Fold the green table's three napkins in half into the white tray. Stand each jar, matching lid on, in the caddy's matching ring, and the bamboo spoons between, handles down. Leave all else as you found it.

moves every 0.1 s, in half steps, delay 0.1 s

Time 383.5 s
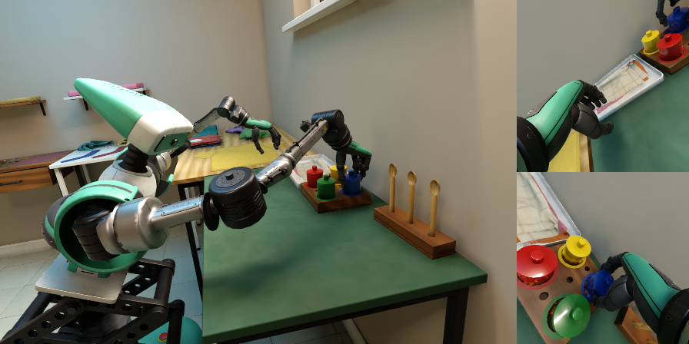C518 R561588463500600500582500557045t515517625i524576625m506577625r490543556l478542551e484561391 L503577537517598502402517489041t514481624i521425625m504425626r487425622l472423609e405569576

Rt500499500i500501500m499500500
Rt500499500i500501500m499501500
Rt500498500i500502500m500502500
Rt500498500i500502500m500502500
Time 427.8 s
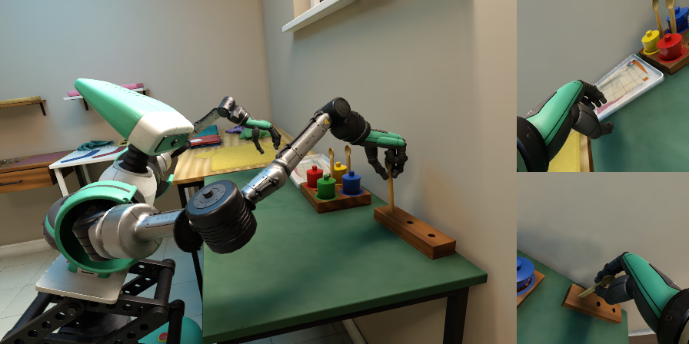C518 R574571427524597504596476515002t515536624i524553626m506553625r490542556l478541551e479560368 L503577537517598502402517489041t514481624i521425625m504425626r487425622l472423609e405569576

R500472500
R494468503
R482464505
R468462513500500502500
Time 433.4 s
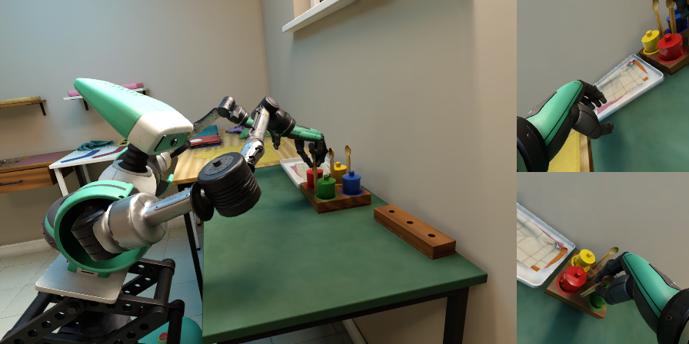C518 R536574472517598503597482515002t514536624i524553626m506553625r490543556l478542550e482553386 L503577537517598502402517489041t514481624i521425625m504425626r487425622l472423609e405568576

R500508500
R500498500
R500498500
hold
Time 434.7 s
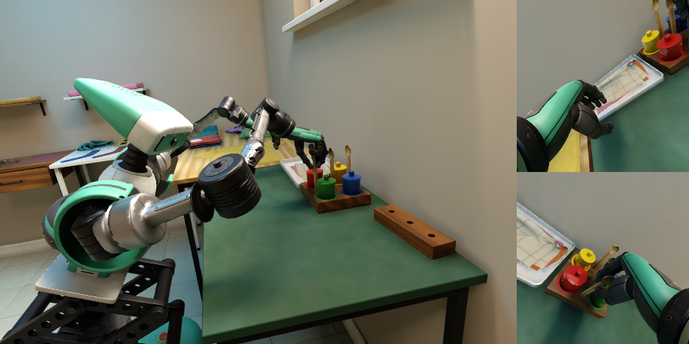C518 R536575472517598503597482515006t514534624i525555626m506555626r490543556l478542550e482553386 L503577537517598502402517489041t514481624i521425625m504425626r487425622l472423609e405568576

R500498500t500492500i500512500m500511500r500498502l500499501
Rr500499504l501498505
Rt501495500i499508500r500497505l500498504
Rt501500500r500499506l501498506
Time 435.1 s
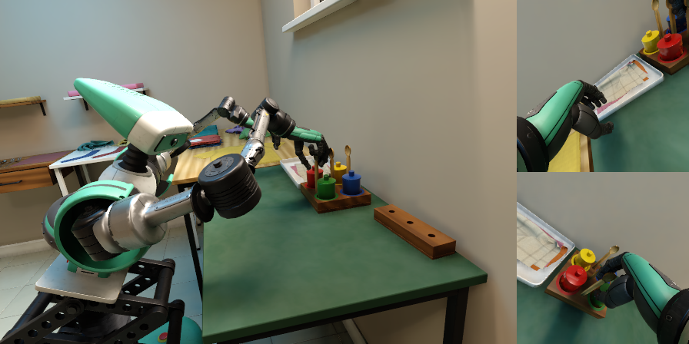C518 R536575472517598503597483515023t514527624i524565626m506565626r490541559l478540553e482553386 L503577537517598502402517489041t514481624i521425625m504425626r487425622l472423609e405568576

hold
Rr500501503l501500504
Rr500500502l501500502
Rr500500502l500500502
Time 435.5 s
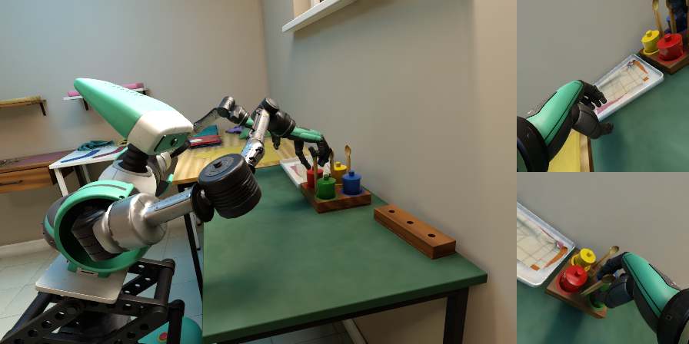C518 R536575472517598503597482515024t515527624i523566626m506566626r490541564l479539558e482553386 L503577537517598502402517489041t514481624i521425625m504425626r487425622l472423609e405568576

hold
hold
hold
R498496500
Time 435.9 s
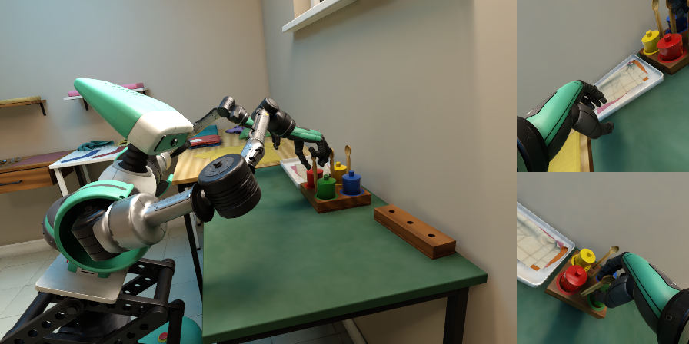C518 R536575472517598503597482515024t515528624i523566626m506566626r490540566l478539560e482553386 L503577537517598502402517489041t514481624i521425625m504425626r487425622l472423609e405568576

R498490500
R500484500
R500482498
R500478498
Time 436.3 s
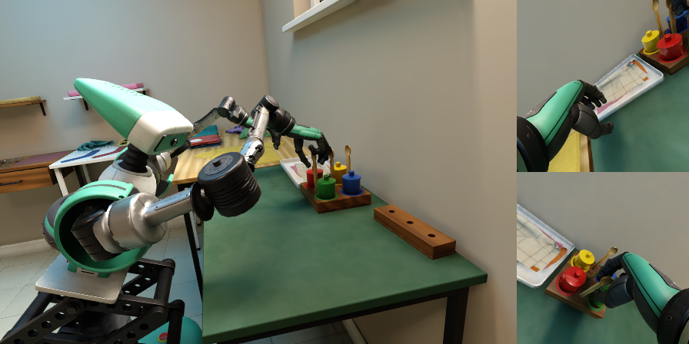C518 R536573472517598503597483515024t515528624i523566626m506566626r490540566l478539560e482553387 L503577537517598502402517489041t514481624i521425625m504425626r487425622l472423609e405568576

R498474500
R498472500
R500470500
R500466500
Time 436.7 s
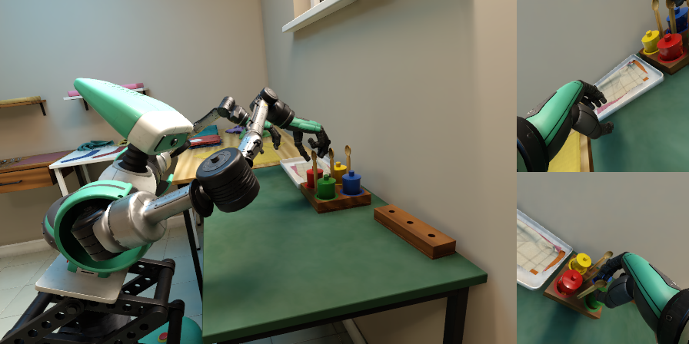C518 R536568471517598503597483515024t515528624i523566626m506566626r490540566l478539560e481551388 L503577537517598502402517489041t514481624i521425625m504425626r487425622l472423609e405568576

R500462500
R498458500
R498466500
R498482500
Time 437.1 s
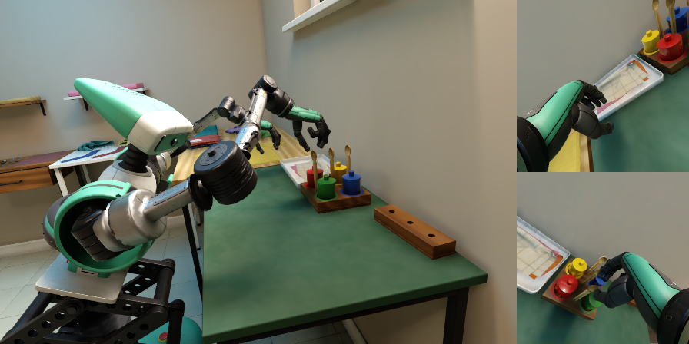C518 R536560471517598503597483515024t515528624i523566626m506566626r490540566l478539560e480548390 L503577537517598502402517489041t514481624i521425625m504425626r487425622l472423609e405568576

R500494500
hold
hold
R497498494500500498500t500499501e497492494 L498496500t501501500i500499500m500499500r500499500l500499500
R494496489t500498501i500502500m500502500 L498494500t501502500i500498500m500497500r500497500l500497500
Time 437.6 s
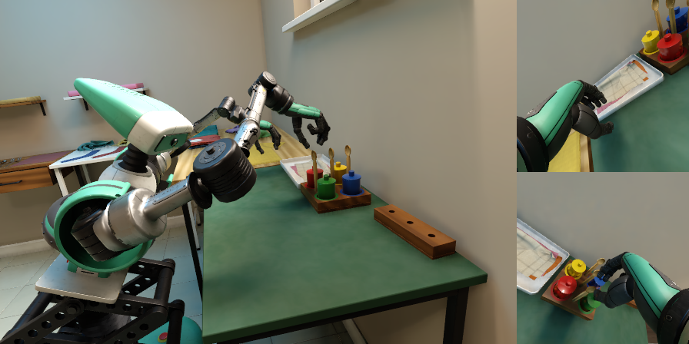C518 R536558471517598503597483515024t515528624i523566626m506566626r490540566l478539560e480547391 L503577537517598502402517489041t514481624i521425625m504425626r487425622l472423609e405569576

R489492477500500498500t500498500 L498488500t500503500i500497500
R485490468502500498500 L496486499t500502500i500498500
R482490462501500496500t500498500i500502500m500502500 L494482499t500504500i500496500m500496500r500496500l500496500
R482492460t500498500 L494482501t500502500i500498500m500498500r500498500l500498500
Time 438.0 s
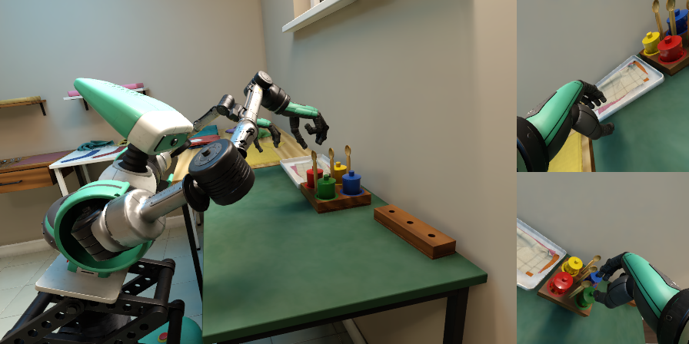C518 R534557466519598504597480515027t515526624i523568626m506568626r490540566l478539560e479546386 L502574537517598502402517489046t515484624i521423625m504422626r487422622l472420609e405568576

R480494463499500496500t500494500i500506500m500506500 L494482503500500498500t500506500i500495500m500495500r501495500l501495500
R481498466499500496500t500498500i500501500m500501500 L494486503501500496500t500502500i500498500m500499500r501498500l501498500
R481498468499500496500t500494500i500506500m500506500 L492486503501500494500t500507500i500494500m500494500r500494500l501496500
R481498468501500496500t500499500i500501500m500501500 L492486501501500494500t500502500i500498500m500498500r500498500l500499500
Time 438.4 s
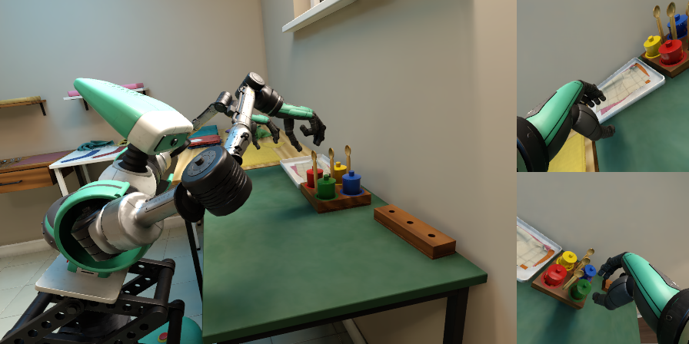C518 R530556459523597504596477515035t515522625i523572626m506572626r490540566l478539560e478547377 L501571538519598503402520490055t515488624i521418625m504419626r488418622l473416610e405568576

R481498470501500496500t500493500i500507500m500507500 L490486503499500494500t500507500i500493500m500493500r500493500l500496500
R482498472t500499500i500501500m500501500 L492488503499500496500t500502500i500498500m500498500r500498500
R482498474499500496500t500494500i500506500m500506500e487498470 L492488503501500496500t500507500i500493500m500493500r500493500l500493498
R482500474499500496500t500499500i500501500m500501500 L492490503501500494500t500502500i500498500m500498500r500498500l500497499
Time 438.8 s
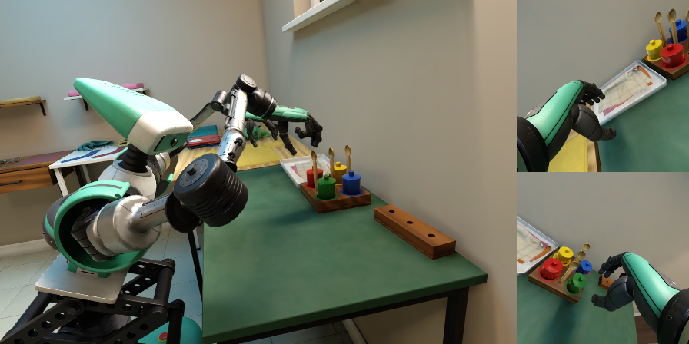C518 R526556453525597504595474515044t515517625i523577626m506577626r490540566l478539560e476549370 L500568538523597502403523489065t515493624i521413626m504413626r488412622l473411609e402568577

R482500472501500496500t500494500i500506500m500506500 L490488503501500494500t500507500i500493500m500493500r500493500l500494498
R480498473501500496500t500499500i500501500m500501500 L491490505501500494500t500503500i500498500m500497500r500498500l500497499
R480500473501500496500t500494500i500506500m500506500 L491488505t500508500i500493500m500492500r500493500l500493497
R480500475499500496500t500498500i500501500m500501500 L490488503499500496500t500503500i500497500m500497500r500497500l500497499
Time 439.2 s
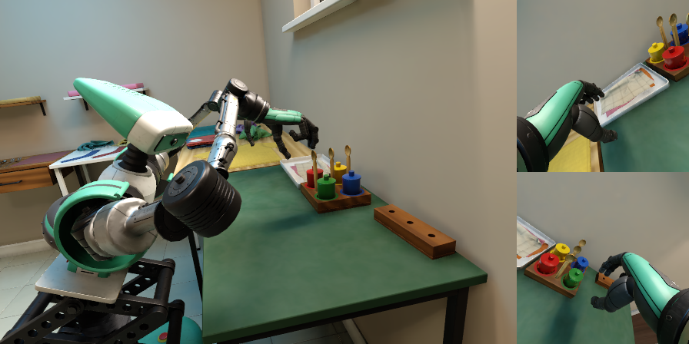C518 R522556447529596505594470515052t515513625i523581626m506581626r490540566l478539560e474549364 L498566540527596503404528490077t515499625i521407626m504407626r488407622l473406607e400568577

R480502475499500494500t500493500i500507500m500507500 L490488503499500494500t500507500i500492500m500493500r500492500l499494497
R480502475501500494500t501498500i500502500m500502500 L490490503501500494500t500503500i500497500m500497500r500496500l500497499
R478502475501500494500t501493500i500507500m500507500 L491490505501500496500t500506499i500494499m500493499r500493500l499495497
R478502475501500496500t500497500i500503500m500503500 L491488505501500496500
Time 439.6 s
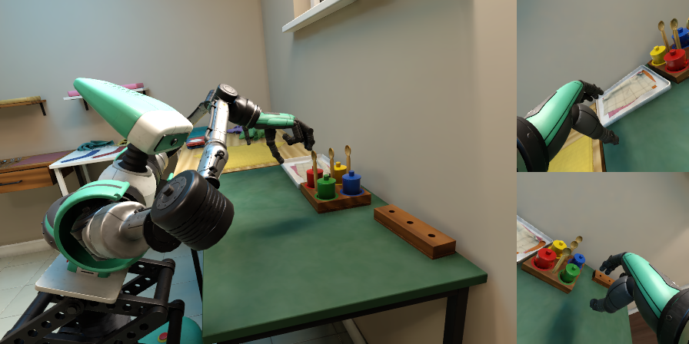C518 R518556442533594506593466515062t515508625i523586626m506586626r490540566l478539560e471551358 L496564540531595504406531490090t515506625i521400626m504401626r487400622l472400605e397568577

R480504477501500496500t500491499i500508499m500508499 L491490505t501505499i500495499m500494500r500495500l500496498
R483504480499500496500t500496499i500503499m500503499 L492492503499500496500t501502500i500499500m500498500r500499500l500496498
R488502488t500492500i500508500m500508500 L494494501t500503499i500498499m500497500r500498500l500495497
R491500493t500489500i500507501m500511500 L496496501
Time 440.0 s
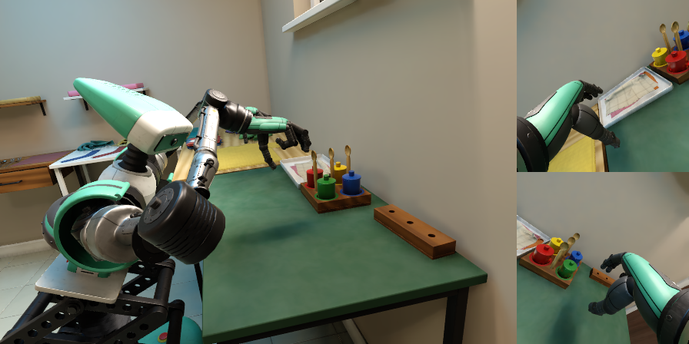C518 R515557437537593506592463515076t515501624i524592625m506593625r490540566l478539560e468553352 L495562541534594504406534490096t515511624i521396625m504395625r487395622l472397603e394569577

R495500497500500500500t500487499i500512499m500513500
Lt500501500
Ll499498499
hold
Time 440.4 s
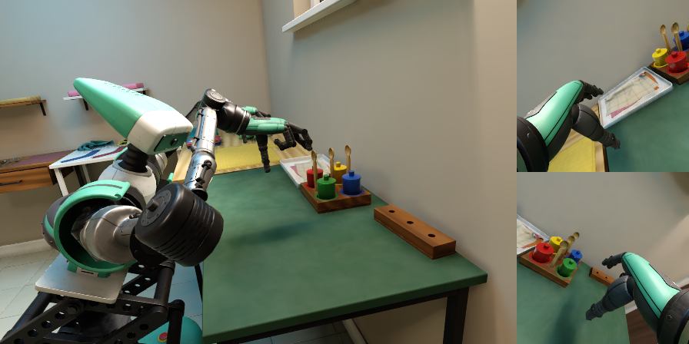C518 R514557437537593506592463515096t515488623i524605625m506606625r490540566l478539560e467553351 L495562541534594503406534490096t515513623i521398626m504393625r487393622l473398603e394569577

hold
hold
hold
hold
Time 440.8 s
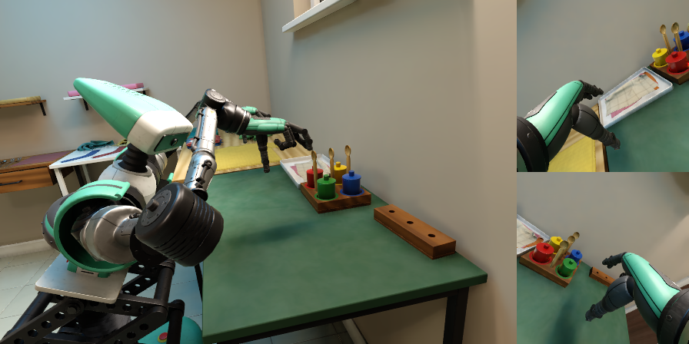C518 R514557437537593506592463515096t515488623i524605624m506606625r490540566l478539560e467553351 L495562541534594503406534490096t515512623i521398626m504393625r487393622l472396602e394569577

hold
hold
hold
hold
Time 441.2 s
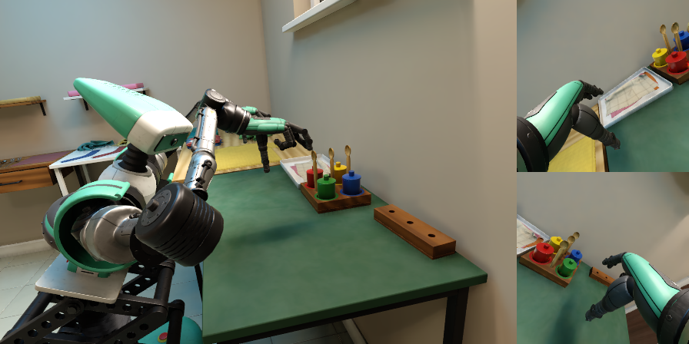C518 R514557437537593506592463515096t515488623i524605624m506606625r490540566l478539560e467553351 L495562541534594503406534490096t515512623i521398626m504393625r487393622l472396602e394569577

done
